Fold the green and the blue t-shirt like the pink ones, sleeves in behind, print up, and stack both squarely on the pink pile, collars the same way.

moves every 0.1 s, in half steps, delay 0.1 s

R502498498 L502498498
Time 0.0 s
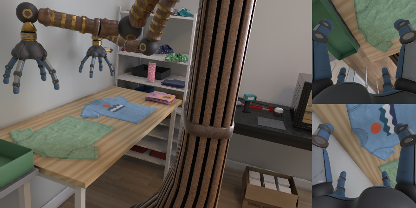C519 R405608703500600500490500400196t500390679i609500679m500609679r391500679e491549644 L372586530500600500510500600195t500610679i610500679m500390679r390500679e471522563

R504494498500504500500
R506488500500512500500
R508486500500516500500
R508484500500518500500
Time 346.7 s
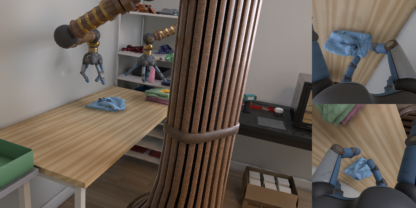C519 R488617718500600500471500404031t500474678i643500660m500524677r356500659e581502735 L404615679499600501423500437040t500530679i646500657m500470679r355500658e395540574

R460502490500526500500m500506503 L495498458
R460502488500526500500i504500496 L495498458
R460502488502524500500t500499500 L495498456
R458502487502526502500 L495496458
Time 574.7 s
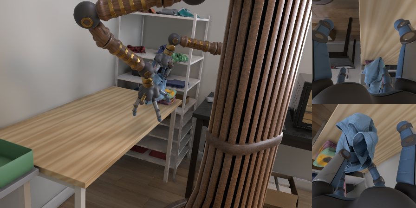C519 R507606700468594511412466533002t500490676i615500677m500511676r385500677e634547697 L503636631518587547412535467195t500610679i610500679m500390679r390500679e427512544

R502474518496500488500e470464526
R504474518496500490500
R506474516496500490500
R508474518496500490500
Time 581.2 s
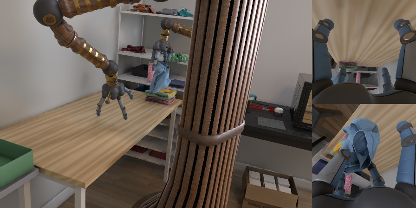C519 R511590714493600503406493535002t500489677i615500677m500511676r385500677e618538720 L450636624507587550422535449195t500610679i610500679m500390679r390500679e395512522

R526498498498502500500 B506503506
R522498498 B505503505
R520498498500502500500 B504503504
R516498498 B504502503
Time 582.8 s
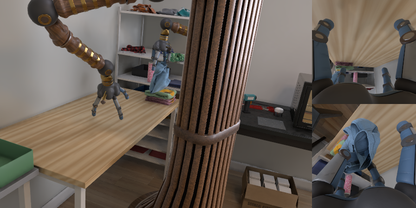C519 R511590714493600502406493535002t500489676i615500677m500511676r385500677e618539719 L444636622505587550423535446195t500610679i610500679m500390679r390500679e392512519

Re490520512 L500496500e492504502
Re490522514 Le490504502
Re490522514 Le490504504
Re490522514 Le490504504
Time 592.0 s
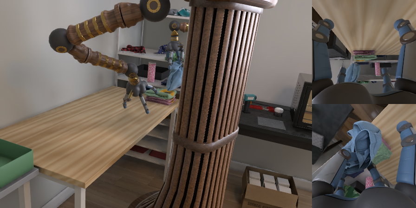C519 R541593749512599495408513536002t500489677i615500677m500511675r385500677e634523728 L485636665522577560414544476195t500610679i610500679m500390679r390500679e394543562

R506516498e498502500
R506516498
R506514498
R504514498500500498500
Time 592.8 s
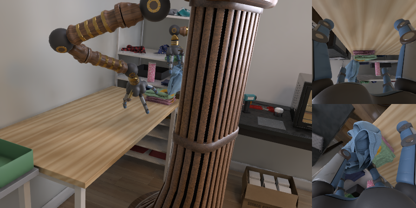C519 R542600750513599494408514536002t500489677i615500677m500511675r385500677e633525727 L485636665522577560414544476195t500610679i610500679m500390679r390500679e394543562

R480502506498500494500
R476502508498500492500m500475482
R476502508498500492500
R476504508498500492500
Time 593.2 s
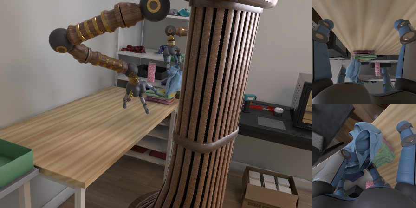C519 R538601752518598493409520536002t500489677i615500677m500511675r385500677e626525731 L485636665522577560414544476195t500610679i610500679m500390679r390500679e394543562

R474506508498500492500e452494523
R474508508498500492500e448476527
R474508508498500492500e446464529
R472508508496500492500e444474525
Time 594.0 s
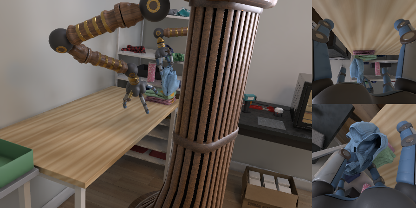C519 R527605756530595488412532535002t500489677i615500677m500510675r385500677e605520741 L485636665522577560414544476195t500610679i610500679m500390679r390500679e394543562

R474512506498500492500
R476514506498500492500
R476514506498500494500
R478512506498500494500e448498507
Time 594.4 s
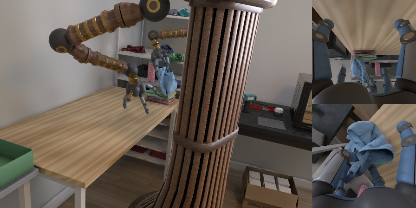C519 R521609759537592485415540534002t500489677i615500677m500510675r385500677e594522742 L485636665522577560414544476195t500610679i610500679m500390679r390500679e394543562

R482510504498500494500e448484509
R482510504500500494500e450486507
R484508502500500496500e460494504
R492502500e470496504
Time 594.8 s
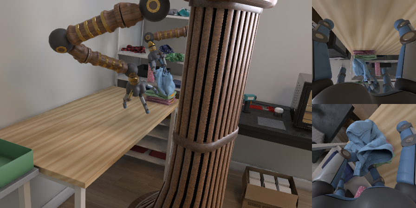C519 R516612760541590483417544534002t500489677i615500677m500510675r385500677e584520744 L485636665522577560414544476195t500610679i610500679m500390679r390500679e394543562

hold
R502498498500500500500
hold
hold
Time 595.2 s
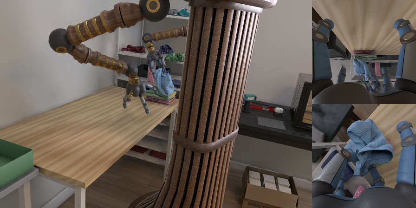C519 R515613761542589483417545533002t500489677i615500677m500510675r385500677e582519744 L485636665522577560414544476195t500610679i610500679m500390679r390500679e394543562

hold
hold
hold
hold
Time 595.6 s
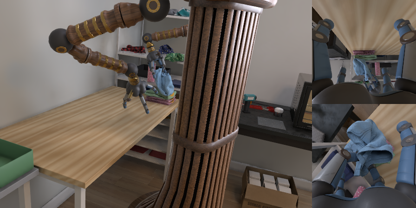C519 R515613761542589483417545533002t500489677i615500677m500510675r385500677e582519744 L485636665522577560414544476195t500610679i610500679m500390679r390500679e394543562

hold
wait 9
R494502498500500498500
R488506502498500496500
R486510502498500496500
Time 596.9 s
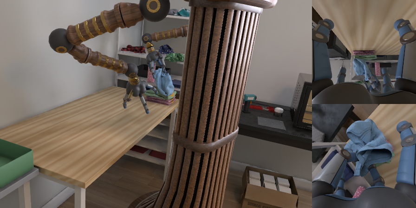C519 R515614761542589483418546533002t500489677i615500677m500510675r385500677e581519744 L485636665522577560414544476195t500610679i610500679m500390679r390500679e394543562

R484510502498500496500
R484512504500500494500
R482514504500498494500
R482516504498498494500
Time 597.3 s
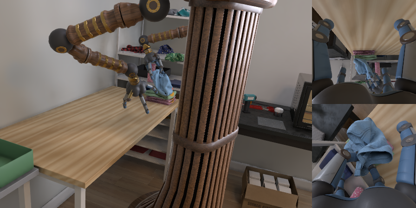C519 R511616762546587481419549533002t500489677i615500677m500510675r385500677e573521744 L485636665522577560414544476195t500610679i610500679m500390679r390500679e394543562

R482516504498500494500
R482516504498500494500
R484518504498500494500
R484520504500500494500
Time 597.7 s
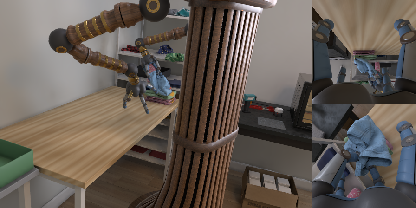C519 R507621764550584479422555531002t500489677i615500677m500510675r385500677e564524742 L485636665522577560414544476195t500610679i610500679m500390679r390500679e394543562

R484520502500500494500
R486520502498500494500
R488520502498500494500
R488520500500498494500
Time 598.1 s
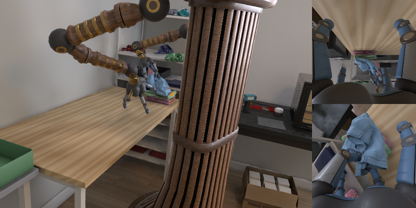C519 R504626765554581477425559530002t500489677i615500677m500510675r385500677e554528740 L485636665522577560414544476195t500610679i610500679m500390679r390500679e394543562

R490518500500498494500
R492518502498500494500
R492518500498500496500
R492516498500500496500
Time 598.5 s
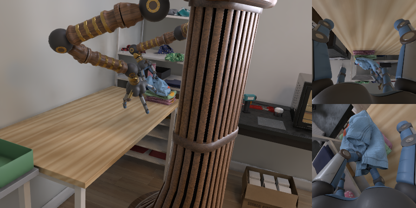C519 R502631766558578476428563529002t500489677i615500677m500510675r385500677e545532736 L485636665522577560414544476195t500610679i610500679m500390679r390500679e394543562

R496510500 L500498498
R498504498
hold
R500498496500498500500
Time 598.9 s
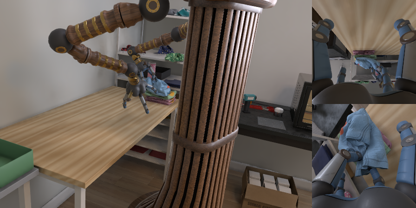C519 R501633767559577476429564529002t500489677i615500677m500510675r385500677e540534734 L484636665522577560414544476195t500610679i610500679m500390679r390500679e394543562

hold
hold
hold
hold
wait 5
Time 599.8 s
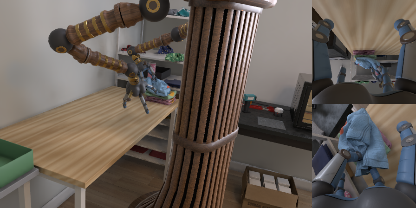C519 R500633767560577476429564528002t500489677i615500677m500510675r385500677e540534734 L484636665522577560414544476195t500610679i610500679m500390679r390500679e394543562

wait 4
R504500496500500498500
R504504496498500496500
R504506496498500496500
R506504496498500496500
R508504494498500494500
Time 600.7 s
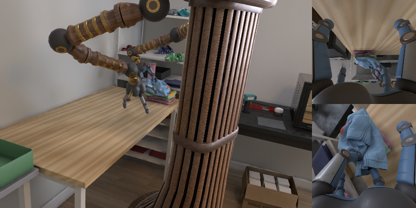C519 R501634766561575476430566527002t500489677i615500677m500510675r385500677e538536732 L484636665522577560414544476195t500610679i610500679m500390679r390500679e394543562

R508504494500500494500
R508504494500500494500
R508504494498500494500
R508504494498500494500
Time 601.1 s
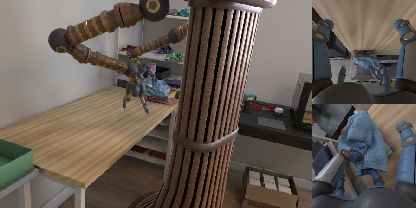C519 R502635766564573475432569527002t500489677i615500677m500510675r385500677e535538730 L484636665522577560414544476195t500610679i610500679m500390679r390500679e394543562

R510504494498500494500
R512502494498500494500
R512500492498500494500
R512500492498500494500
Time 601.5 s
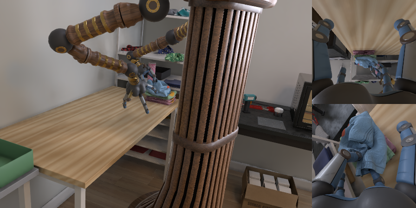C519 R504637765567569473436573526002t500489677i615500677m500510675r385500677e531540727 L484636665522577560414544476195t500610679i610500679m500390679r390500679e394543562

R512500492498500494500
R512498492498500494500
R512498492498500494500
R512498492
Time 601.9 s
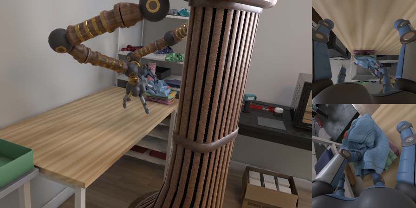C519 R506637765570565471439576524002t500489677i615500677m500510675r385500677e529542725 L484636665522577560414544476195t500610679i610500679m500390679r390500679e394543562

R510498490498498496500
R510498492498498496500
R510498492498500496500
hold
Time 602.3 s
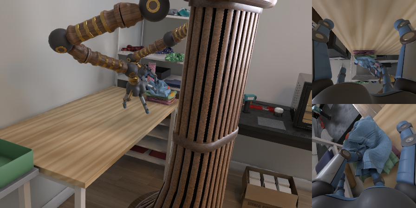C519 R508638764572563471442578523002t500489677i615500677m500510675r385500677e527543724 L484636665522577560414544476195t500610679i610500679m500390679r390500679e394543562

hold
hold
hold
hold
R506494492
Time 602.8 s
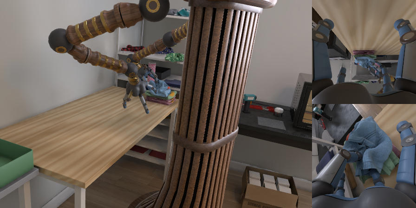C519 R509638764573562470443579522002t500489677i615500677m500510675r385500677e527544723 L484636665522577560414544476195t500610679i610500679m500390679r390500679e394543562

hold
hold
hold
hold
hold
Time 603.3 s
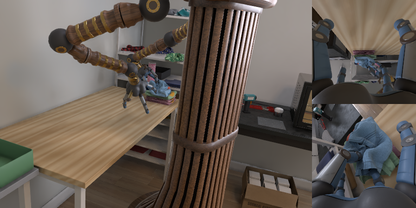C519 R509637763573562471443579522002t500489677i615500677m500510675r385500677e528543724 L484636665522577560414544476195t500610679i610500679m500390679r390500679e394543562

hold
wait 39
R500496496502500502500
R496496498
R494494500502500504500
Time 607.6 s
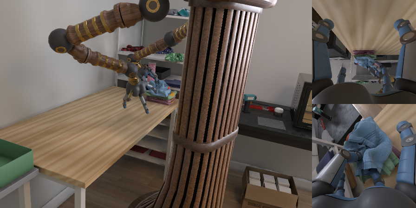C519 R509637764572563471442578523002t500489677i615500677m500510675r385500677e529543725 L484636665522577560414544476195t500610679i610500679m500390679r390500679e394543562

R494494498502500506500
R494494500502500506500
R492494500502500506500e486492498
R492494500504500506500
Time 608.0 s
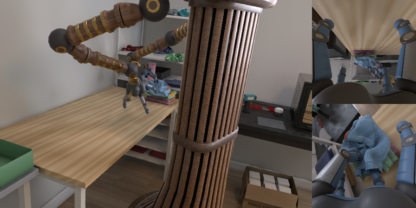C519 R506637764570566472439576524002t500489677i615500677m500510675r385500677e530542726 L484636665522577560414544476195t500610679i610500679m500390679r390500679e394543562

R490494500504500506500
R490494502502500506500
R490494502502500506500
R492494500502500506500
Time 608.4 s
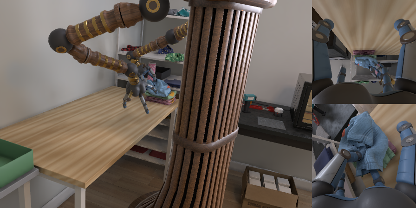C519 R504636765568569473436573525002t500489677i615500677m500510675r385500677e531539728 L484636665522577560414544476195t500610679i610500679m500390679r390500679e394543562

R492494500502500506500
R492494500504500506500
R492494500504500506500
R494496500502500506500
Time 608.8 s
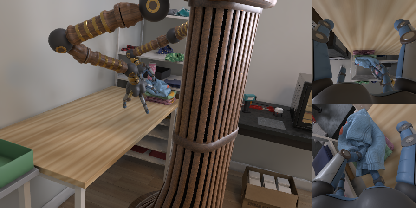C519 R501636766564573475433569527002t500489677i615500677m500510675r385500677e533537729 L484636665522577560414544476195t500610679i610500679m500390679r390500679e394543562

R494496500
R498496498500502502500
R500496496
hold
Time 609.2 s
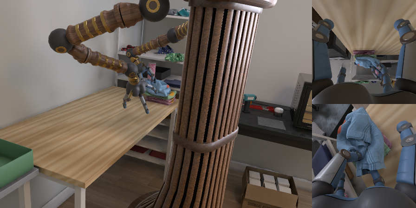C519 R500636767562574475431567528002t500489677i615500677m500510675r385500677e533537730 L484636665522577560414544476195t500610679i610500679m500390679r390500679e394543562

hold
hold
hold
R500498498
hold
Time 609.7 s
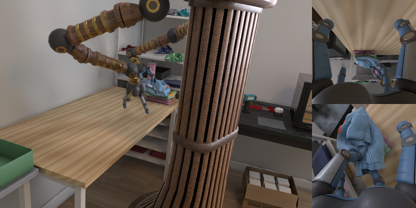C519 R500636767562574475431567528002t500489677i615500677m500510675r385500677e534537730 L484636665522577560414544476195t500610679i610500679m500390679r390500679e394543562

hold
hold
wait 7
R500496498t500516489m500478485
R498498498t500514491m500481488
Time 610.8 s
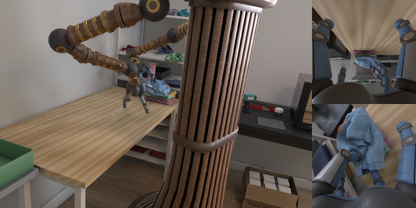C519 R500636767562574475431567528002t500489677i615500677m500510675r385500677e533537730 L484636665522577560414544476195t500610679i610500679m500390679r390500679e394543562

R498498498t500510494i508500496m500487492r492500497
R496498498t500500499i517500491m500499499r484500491
R496498498t500492501i523500486m500509503r477500487
R496498496502498502500t500493502i518500489m500509504r484500490
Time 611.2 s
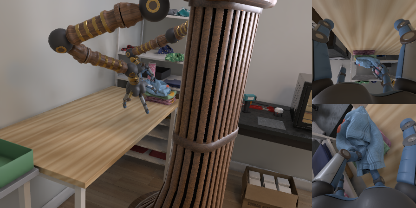C519 R499636768562574475431567528004t500487677i626500672m500511676r375500672e531537728 L484636665522577560414544476195t500610679i610500679m500390679r390500679e394543562

R498498498t500488502i514500490m500514504r486500490
R498498498t500495501i510500492m500506502r490500492
R496498498t500494500m500506500
R496498498500500502500t500499500m500501500
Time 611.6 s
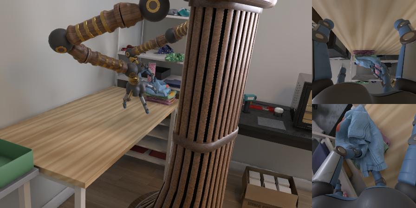C519 R498636768562575476430566528027t500477679i644500660m500523679r356500660e530537728 L484636665522577560414544476195t500610679i610500679m500390679r390500679e394543562

R498498498t500496500m500504500
R498498498502500502500t500498500m500502500
Rt500496500m500504500
R498496496t500498500m500502500
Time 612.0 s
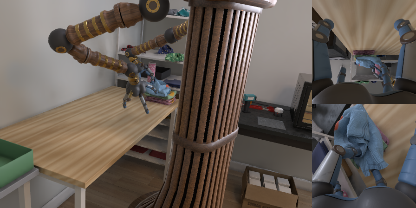C519 R496636768561576476430565528033t500474679i646500657m500526679r354500657e529537728 L484636665522577560414544476195t500610679i610500679m500390679r390500679e394543562

R498496498500500502500t500497500m500504500
R498498498
R498498496502500502500t500497500m500503500
R494498496502500502500
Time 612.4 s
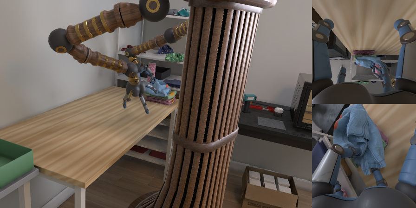C519 R495637769560576476429565528039t500471679i646500657m500529679r354500657e528537727 L484636665522577560414544476195t500610679i610500679m500390679r390500679e394543562

R494496500502500504500t500498500m500502500
R492496498t500498500m500502500
R490496500502500504500
R486498500m500502500
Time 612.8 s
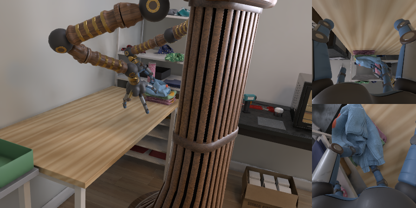C519 R494636769558578477428563529043t500469679i646500657m500531679r354500657e528537727 L484636665522577560414544476195t500610679i610500679m500390679r390500679e394543562

R486496500502500504500
R486496498
R486496500502500504500
R484496500502500504500t500499500
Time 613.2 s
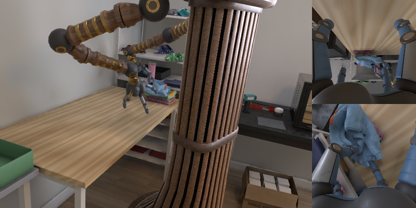C519 R490636770556579477426561529046t500468679i646500657m500533679r354500657e525537725 L484636665522577560414544476195t500610679i610500679m500390679r390500679e394543562

R486494502502500504500
R486496498502500506500
R488496498504500506500
R488494500
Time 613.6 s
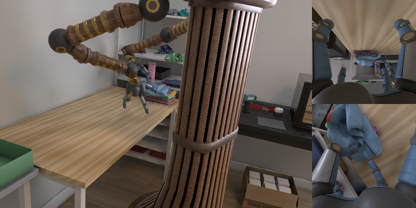C519 R485636771553582478424557530047t500467679i646500657m500533679r354500657e521537723 L484636665522577560414544476195t500610679i610500679m500390679r390500679e394543562

R488494498502500504500
R488494494502500506500
R490492496504500508500
R490490498504500508500
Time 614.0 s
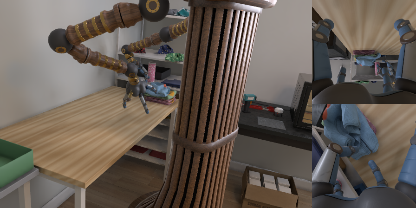C519 R482636772551584479422555531047t500467679i646500657m500533679r354500657e520536723 L484636665522577560414544476195t500610679i610500679m500390679r390500679e394543562

R490488498502500506500
R488490496502500506500
R486490496502500508500e498488502
R488488496504500508500
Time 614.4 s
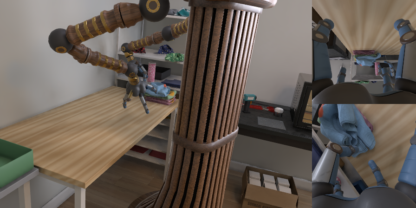C519 R478635772546587482419550532047t500467679i646500657m500533679r354500657e524534726 L484636665522577560414544476195t500610679i610500679m500390679r390500679e394543562

R486486496504500508500
R486488496502500510500
R488488496502500508500
R488488498502500508500
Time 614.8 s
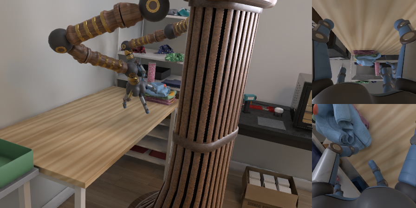C519 R475632772540590484416544533047t500467679i646500657m500533679r354500657e528531730 L484636665522577560414544476195t500610679i610500679m500390679r390500679e394543561

R492490498502500506500
hold
hold
hold
R502492494502508500500t500506500m500494500
